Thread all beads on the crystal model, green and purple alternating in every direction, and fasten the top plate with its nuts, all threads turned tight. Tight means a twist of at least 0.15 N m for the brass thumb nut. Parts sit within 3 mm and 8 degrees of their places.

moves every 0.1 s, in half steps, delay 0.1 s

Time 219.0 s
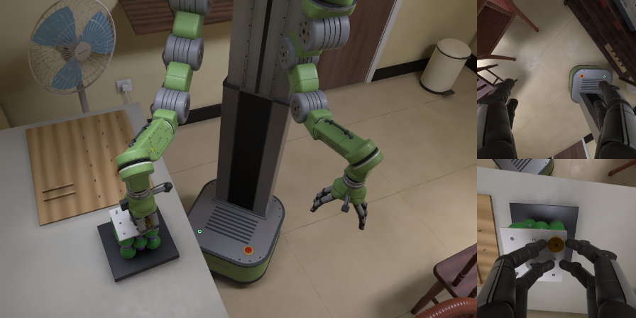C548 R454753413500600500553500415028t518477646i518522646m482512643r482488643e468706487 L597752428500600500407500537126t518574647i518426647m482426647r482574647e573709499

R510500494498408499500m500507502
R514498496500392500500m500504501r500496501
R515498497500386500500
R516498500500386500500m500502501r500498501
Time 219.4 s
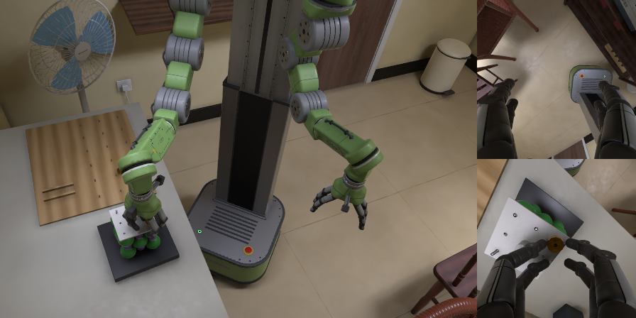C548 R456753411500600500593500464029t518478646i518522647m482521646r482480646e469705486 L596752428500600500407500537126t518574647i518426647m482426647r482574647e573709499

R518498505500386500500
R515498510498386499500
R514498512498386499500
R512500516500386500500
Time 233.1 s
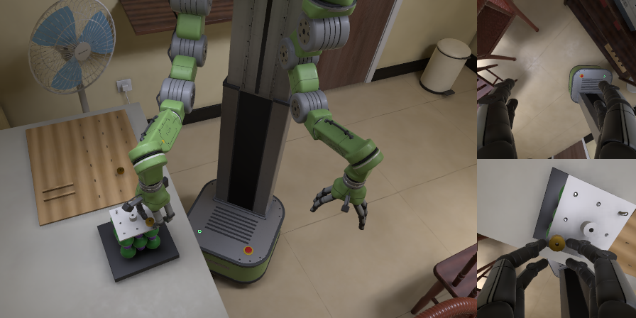C548 R461753419500600500419500559029t519478647i518523647m482523647r482478646e472702495 L597752428500600500407500537126t518574647i518426647m482426647r482574647e573709499

R487500507500412500500
R489502503500436500500t500504500i500497500m500497500r500503500
R494502503500464500500t500505500i500495500m500495500r500504500
R497500501500486500500t500505500i500495500m500495500r500504500
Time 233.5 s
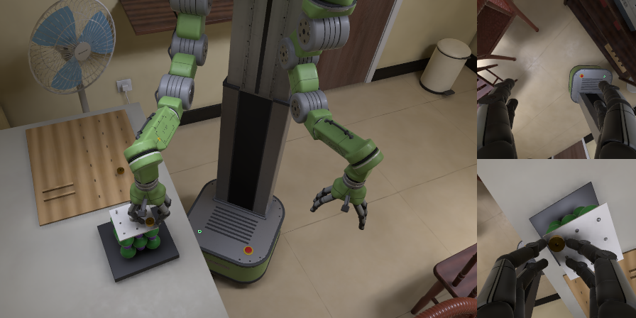C548 R458753420500600500400500497028t519479647i518522647m482522647r482478646e470700496 L596752428500600500407500537126t518574647i518426647m482426647r482574647e573709499

Rt500500499i500499500m500495500r500504500
Rt500500499m500495500r500504500
Rt500502499i500498499m500499499r500501500
Rt500506499i500492498m500495498r500504499
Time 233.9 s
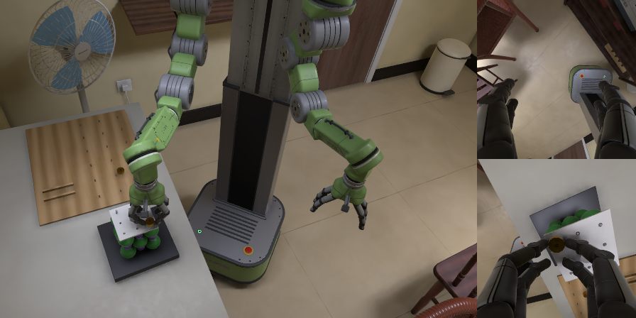C548 R457754420500600500400500490024t519480646i518521647m482516647r482483646e470700495 L597752428500600500407500537126t518574647i518426647m482426647r482574647e573709499

Rt500510497i500488496m500491496r500508496
R501498503500512500500t500511497i500485495m500488496r500511496
R505498503500540500500m500492497
R510498503500568500500
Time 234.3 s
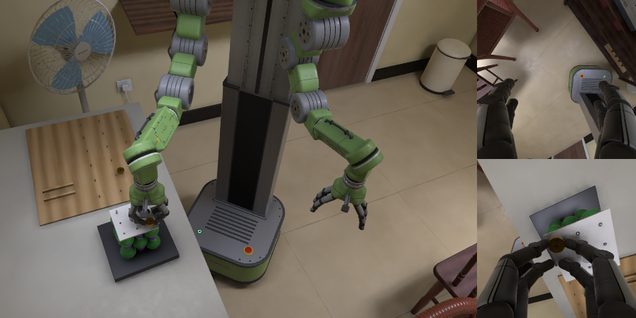C548 R457754420500600500400500494021t519482646i518519647m482508643r482490643e470700495 L597752428500600500407500537126t518574647i518426647m482426647r482574647e573709499

R513498500500590500500
R515498497500606500500
R513498493500610500500
R512500490500612500500
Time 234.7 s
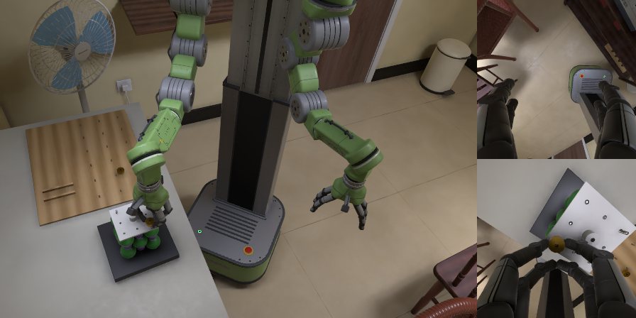C548 R460754419500600500416500554021t518483647i518519647m482506643r482493643e471702495 L596752428500600500407500537126t518574647i518426647m482426647r482574647e573709499

R508498489499612502500
R507498488499610502500
R503498486500612500500
R499498486500610500500
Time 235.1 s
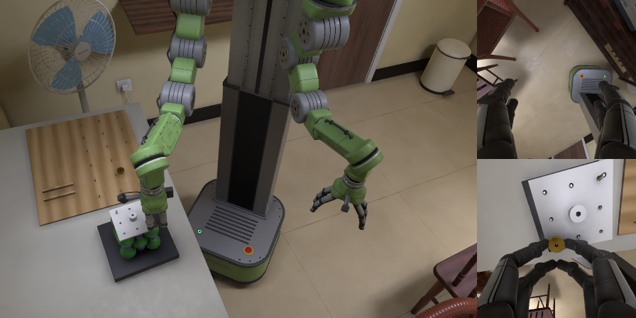C548 R462754416500600500484500599021t518483647i518519647m482506643r482493643e472703492 L596752428500600500407500537126t518574647i518426647m482426647r482574647e573709499

R496498486500612500500
R492498489498612499500
R490498490498610499500
R489498492500610500500
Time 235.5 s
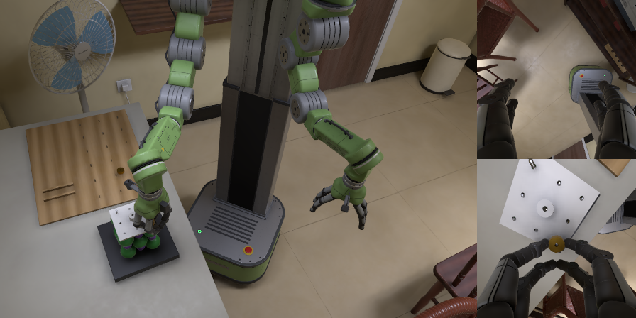C548 R461754413500600500562500578021t518482647i518519647m482506643r482493643e471704488 L596752428500600500407500537126t518574647i518426647m482426647r482574647e573709499

R487498495500612500500
R485498499500612500500
R483498502500612500500
R484498505500612500500
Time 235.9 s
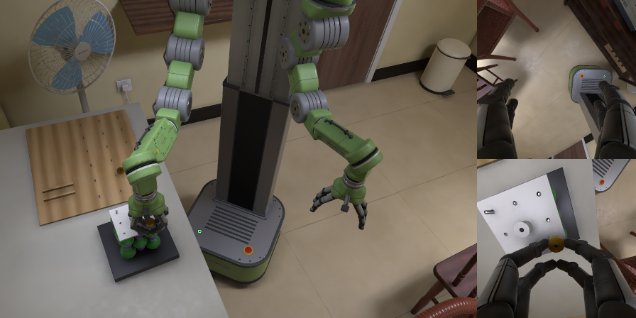C548 R458754411500600500600500506020t518482647i518518647m482506643r482493643e470704486 L596752429500600500407500537126t518574647i518426647m482426647r482574647e573709499

R485498508500610500500
R488498510500604500500
R490498510500584500500
R494498508500560500500t500507497i500492497m500499499r500501499
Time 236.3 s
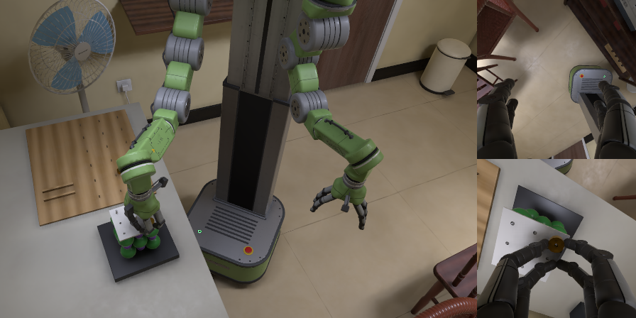C548 R455754412500600500573500432020t518482647i518518647m482506643r482493643e468706487 L596752429500600500407500537126t518574647i518426647m482426647r482574647e573709499

R497498505500532500500t500501500i500499500m500499500r500501500
R498498504500512500500t500499500i500501500m500501500r500499500
Rt500499500i500502500m500502500r500498500
Rt500499500i500502500m500503500r500497500
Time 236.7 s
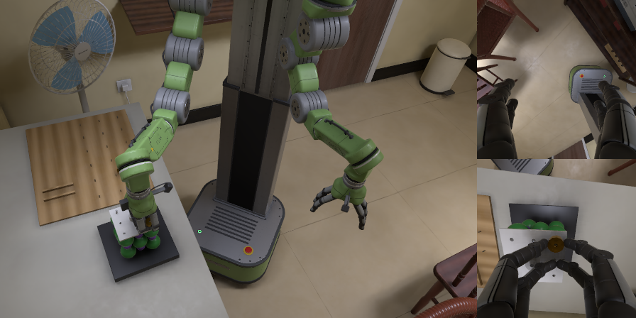C548 R454754413500600500551500414023t518480647i518519647m482507643r482492643e468706487 L597752428500600500407500537126t518574647i518426647m482426647r482574647e573709499

Rt500498500i500503500m500503500r500497500
Rt500496500i500503500m500509502r500492502
Ri500501500m500510503r500490503
Rt500500499m500510503r500491503
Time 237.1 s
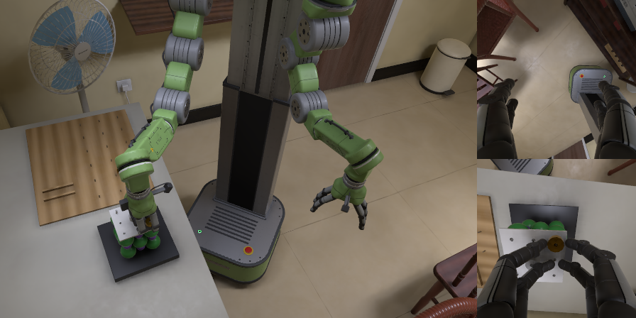C548 R454754413500600500551500414029t518478647i518522647m482511643r482488643e468706487 L597752428500600500407500537126t518574647i518426647m482426647r482574647e573709499

Rr500491503
R501500503500490500500m500504501r500490503
R503498499500464500500r500489503
R504498497500436500500r500489502
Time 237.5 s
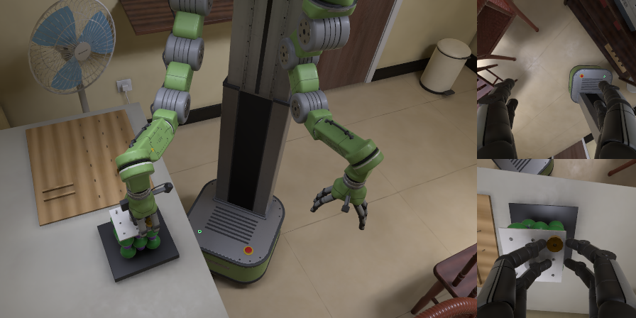C548 R454753413500600500553500415029t518477647i518522647m482521646r482483646e468706487 L597752428500600500407500537126t518574647i518426647m482426647r482574647e573709499

R507498495498410499500m500501500r500492501
R512498495498394499500r500500499
R515498497500388500500r500504499
R518498500500390500500
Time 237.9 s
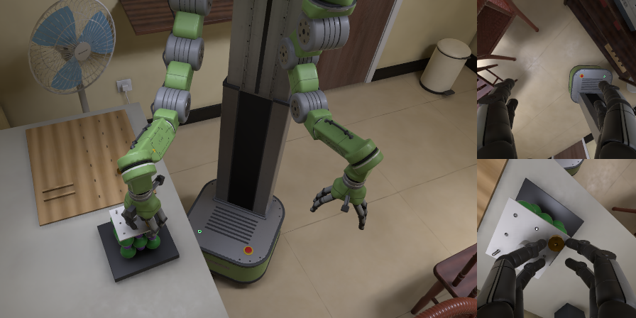C548 R456753411500600500593500463029t518478646i518522647m482522646r482473647e469705486 L596752428500600500407500537126t518574647i518426647m482426647r482574647e573709499

R519498503500390500500
R517498507500388500500
R514498512500388500500
R511498513498390499500
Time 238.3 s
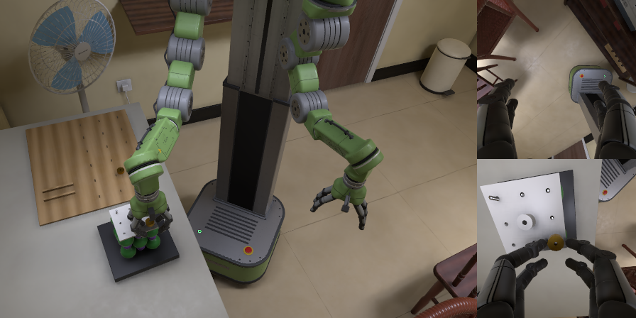C548 R460753411500600500590500544029t518478646i518522647m482522646r482477647e471703487 L597752428500600500407500537126t518574647i518426647m482426647r482574647e573709499

R509500516498390499500
R507498517500388500500
R503498520500388500500
R500498521500388500500
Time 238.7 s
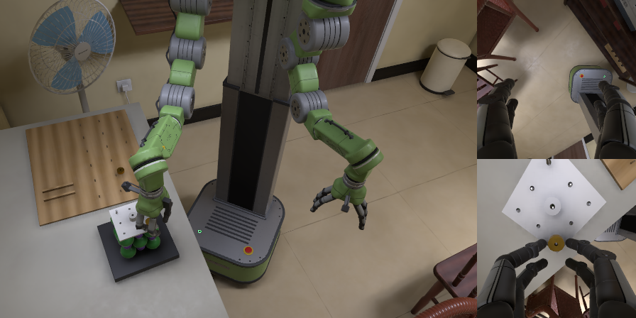C548 R462753414500600500527500596029t518478646i518522647m482522646r482477647e472704490 L597752428500600500407500537126t518574647i518426647m482426647r482574647e573709499

R497500519500388500500
R493498517500388500500
R489498517500390500500
R487500516500390500500
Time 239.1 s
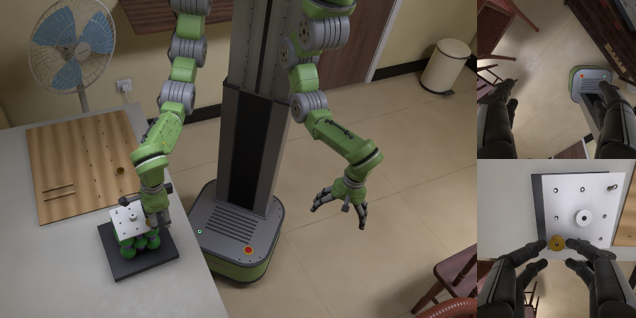C548 R462753418500600500446500584029t518478646i518522647m482522646r482477647e472703493 L597752428500600500407500537126t518574647i518426647m482426647r482574647e573709499

R484500512500388500500
R485498508500394500500
R486500504500414500500
R489502503500438500500t500504500i500496500m500496500r500504500
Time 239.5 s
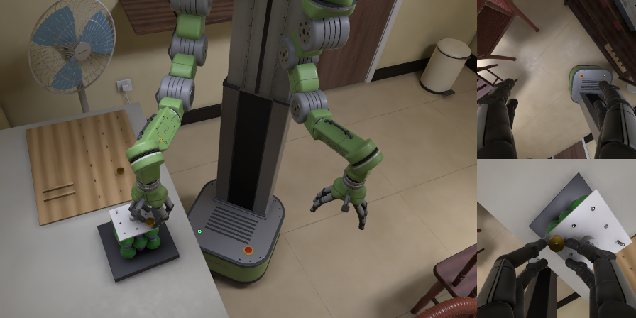C548 R459753420500600500402500518029t518478646i518522647m482522646r482477647e471701496 L597752428500600500407500537126t518574647i518426647m482426647r482574647e573709499

R494502503500466500500t500505500i500494500m500495500r500505500
R499498502500488500500t500505500r500505500
Rt500499500i500494500m500495500r500505500
R501500503t500501500i500497499m500499500r500502500
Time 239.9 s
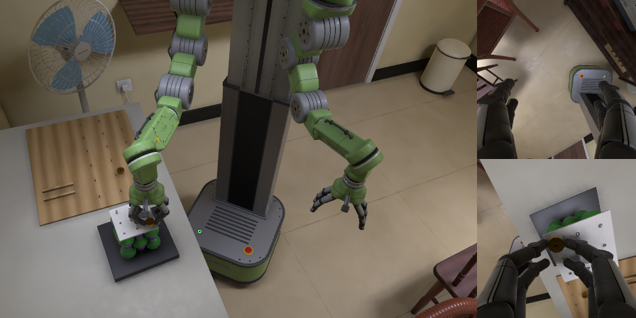C548 R457754420500600500401500488022t518481647i518519647m482518646r482481647e470699496 L596752428500600500407500537126t518574647i518426647m482426647r482574647e573709499

Rt500505498i500492497m500495498r500506498
Rt500509497i500487495m500491496r500510496
R501498503500508500500t500510496i500485494m500489495r500511495
R505498503500536500500t500509497m500492497
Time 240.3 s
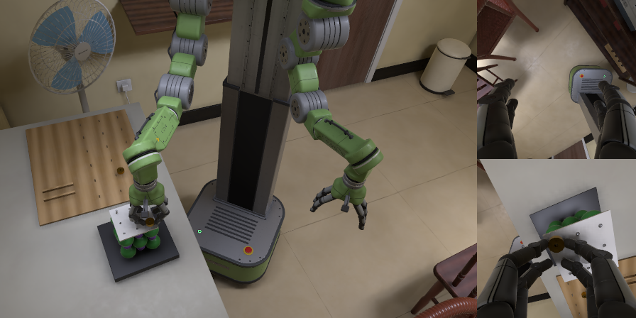C548 R457754420500600500401500488020t518482646i518518647m482513645r482488645e470700495 L596752428500600500407500537126t518574647i518426647m482426647r482574647e573709499

R511498501500566500500t500510497i500485495
R514498499500590500500
R515498497500604500500r500502500
R514498494500612500500
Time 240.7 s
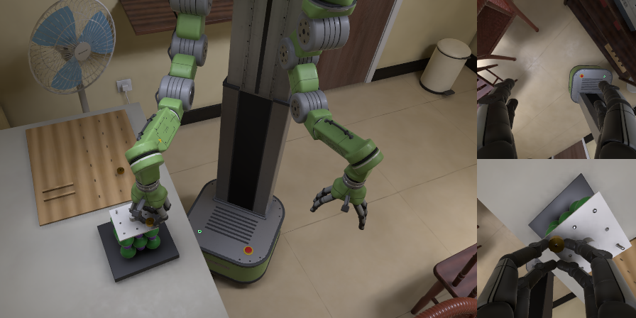C548 R459754419500600500405500532019t518483646i518518647m482507642r482493642e471701495 L596752428500600500407500537126t518574647i518426647m482426647r482574647e573709499

R512498490500612500500
R508498489500610500500
R507498488499612502500
R503500486499612502500
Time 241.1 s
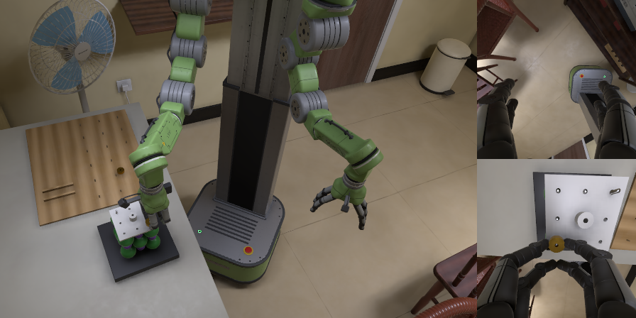C548 R462754417500600500460500592019t518483646i518518647m482507643r482493643e472703493 L596752428500600500407500537126t518574647i518426647m482426647r482574647e573709499

R499498486500612500500
R496498486498612499500
R493500487498612499500
R490498490500612500500
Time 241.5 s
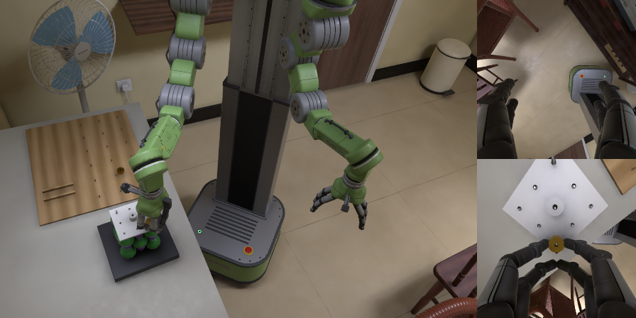C548 R462754413500600500542500591019t518483647i518518647m482507643r482493643e472704489 L596752428500600500407500537126t518574647i518426647m482426647r482574647e573709499

R487498491500612500500
R485498494500612500500
R485498499500612500500
R484500500500612500500
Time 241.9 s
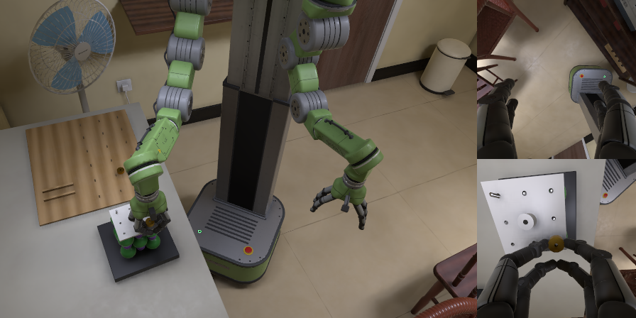C548 R459754411500600500596500530019t518482647i518518647m482507643r482493643e470704487 L596752428500600500407500537126t518574647i518426647m482426647r482574647e573709499

R484498505499612502500
R485498508499612502500
R485498510500606500500
R490498510500586500500
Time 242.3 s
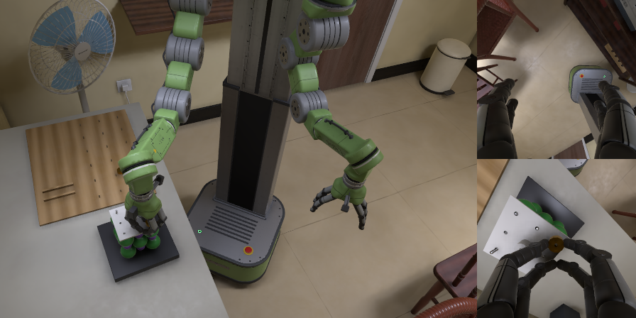C548 R455754412500600500586500448019t518482647i518517647m482507643r482493643e469705487 L596752429500600500407500537126t518574647i518426647m482426647r482574647e573709499

R494498508500562500500t500507498i500490497m500499500
R496500507500534500500t500502500i500498500r500501500
R498498504500514500500t500499500i500501500m500501500r500499500
Ri500501500m500501500r500498500
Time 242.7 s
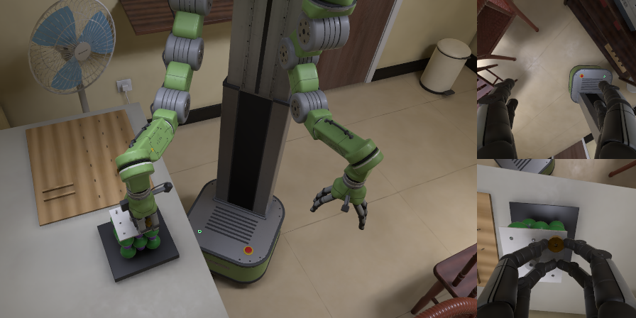C548 R454754413500600500552500415020t518481647i518518647m482507643r482493643e468706487 L596752429500600500407500537126t518574647i518426647m482426647r482574647e573709499

R499500502t500498499i500502499m500502500r500497500
Rt500498499i500503499m500503500r500497500
Rt500496499i500504499m500508501r500492501
Rt500497500i500503500m500510502r500490502
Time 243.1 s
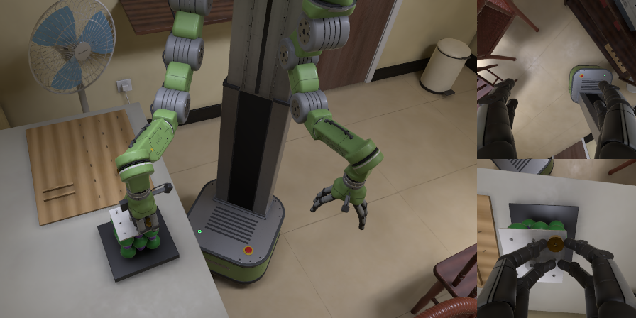C548 R454754413500600500551500414025t518479647i518520647m482509643r482490643e468706487 L597752428500600500407500537126t518574647i518426647m482426647r482574647e573709499

R501498503500490500500t500499500m500510503r500490503
R503496499500464500500t500501500r500490503
R506496497498434499500m500504502r500490503
R510498494498408499500r500494501
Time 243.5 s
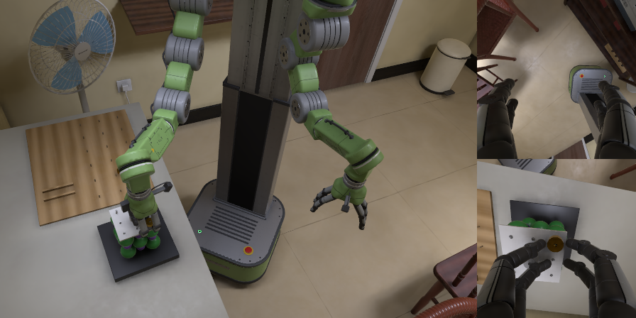C548 R454753413500600500561500421030t518476646i518522647m482520646r482481646e468706487 L597752428500600500407500537126t518574647i518426647m482426647r482574647e573709499

R514498496500392500500m500502500r500499500
R515498497500388500500m500501500r500501500
R518498500500388500500
R518498505500388500500r500501500
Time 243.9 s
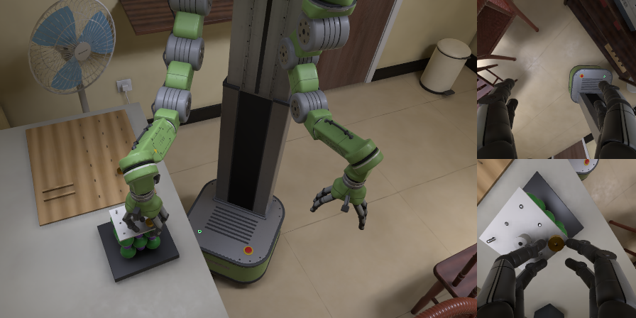C548 R457753411500600500599500484030t518477646i518522647m482522646r482476647e469704486 L596752428500600500407500537126t518574647i518426647m482426647r482574647e573709499

R517498507500386500500
R512500511500388500500
R511498513498388499500
R509498516500388500500
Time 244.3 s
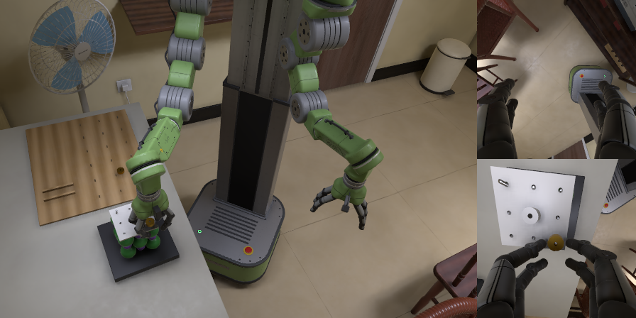C548 R461753412500600500577500564029t518477646i518522647m482522647r482477647e471703487 L597752428500600500407500537126t518574647i518426647m482426647r482574647e573709499

R507498517500392500500
R503500515500412500500
R501502512500438500500t500503500i500496500m500496500r500504500
R501502507500466500500t500509500i500490500m500491500r500510500
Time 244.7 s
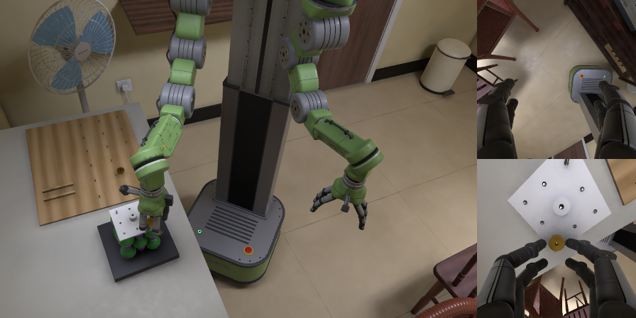C548 R462753415500600500511500599029t518477646i518522647m482522647r482477647e472704491 L597752428500600500407500537126t518574647i518426647m482426647r482574647e573709499

R499502506501486498500t500501500i500497499m500497499r500503499
Rt500506498i500489496m500490496r500511496
Rt500514493i500477489m500480490r500520490
Rt500521490i500470485m500473486r500527486
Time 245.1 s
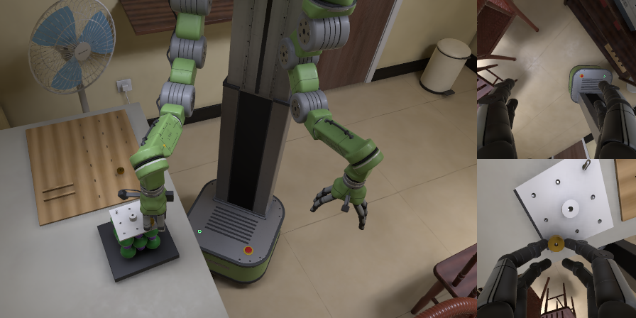C548 R462754416500600500495500600021t518481646i518518646m482515645r482484645e472703491 L597752429500600500407500537126t518574647i518426647m482426647r482574647e573709499

Rm500480490
Rt500521491i500469485m500482491r500518491
R499496502
hold
R499494502
hold
R499496502
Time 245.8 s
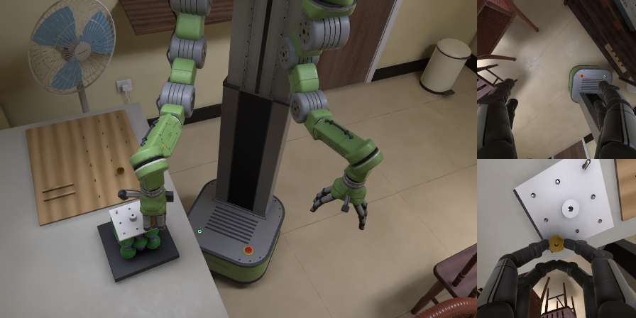C548 R462754416501600501495499600018t518483646i518517646m482505642r482495642e472703491 L596752428500600500407500537126t518574647i518426647m482426647r482574647e573709499

hold
R499496502499500502500
R498496499499522502500
R498496495499552502500
R498496492500564500500
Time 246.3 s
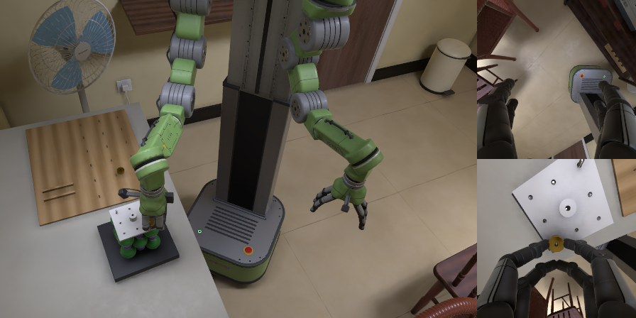C548 R462754415500600500507500600018t518483646i518517646m482505642r482495642e472704491 L597752428500600500407500537126t518574647i518426647m482426647r482574647e573709499

R498496492500562500500
R497496494500560500500
R494496494499560502500
R494496494499560502500
